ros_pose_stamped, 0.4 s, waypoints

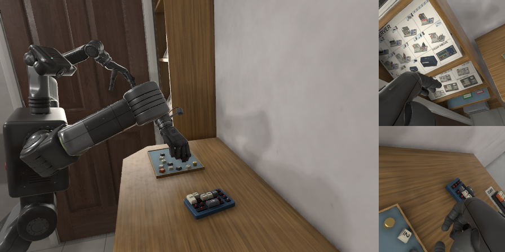R 476 -212 62, 0 0 -100, 23 -97 0, 9, tips 18 30 106, 18 63 108, 6 44 74, -10 41 66, -21 39 60. L 407 274 310, 0 0 -100, -100 0 0, 96, tips 15 12 123, 21 -106 124, 4 -106 125, -13 -107 122, -28 -104 102. Base. Camera 118 -959 451, 46 84 -29, 87 -49 -5
right_pose: {position: {x: 0.4759, y: -0.2119, z: 0.0618}, orientation: {x: 0.993, y: 0.115, z: -0.001, w: 0.002}}
right_gripper: {position: 0.0090}
right_thumb: {thumb_x: 0.0175, thumb_y: 0.0296, thumb_z: 0.1063}
right_index: {index_x: 0.0176, index_y: 0.0635, index_z: 0.1080}
right_middle: {middle_x: 0.0058, middle_y: 0.0437, middle_z: 0.0740}
right_ring: {ring_x: -0.0099, ring_y: 0.0406, ring_z: 0.0657}
right_little: {little_x: -0.0211, little_y: 0.0392, little_z: 0.0595}
left_pose: {position: {x: 0.4067, y: 0.2741, z: 0.3099}, orientation: {x: 0.708, y: -0.707, z: 0.000, w: 0.001}}
left_gripper: {position: 0.0960}
left_thumb: {thumb_x: 0.0150, thumb_y: 0.0120, thumb_z: 0.1231}
left_index: {index_x: 0.0211, index_y: -0.1056, index_z: 0.1242}
left_middle: {middle_x: 0.0040, middle_y: -0.1062, middle_z: 0.1253}
left_ring: {ring_x: -0.0126, ring_y: -0.1069, ring_z: 0.1215}
left_little: {little_x: -0.0282, little_y: -0.1044, little_z: 0.1022}
base: {forward: 0.0000, left: 0.0000, turn_left: 0.000}

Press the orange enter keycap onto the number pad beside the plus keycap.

right_pose: {position: {x: 0.5233, y: -0.0647, z: 0.0453}, orientation: {x: 0.972, y: 0.236, z: -0.002, w: 0.001}}
right_gripper: {position: 0.0086}
right_thumb: {thumb_x: 0.0175, thumb_y: 0.0303, thumb_z: 0.1063}
right_index: {index_x: 0.0170, index_y: 0.0636, index_z: 0.1080}
right_middle: {middle_x: 0.0057, middle_y: 0.0438, middle_z: 0.0743}
right_little: {little_x: -0.0208, little_y: 0.0393, little_z: 0.0596}
left_pose: {position: {x: 0.4069, y: 0.2748, z: 0.3094}, orientation: {x: 0.708, y: -0.707, z: 0.001, w: 0.001}}
base: {forward: -0.0002, left: -0.0001, turn_left: 0.000}
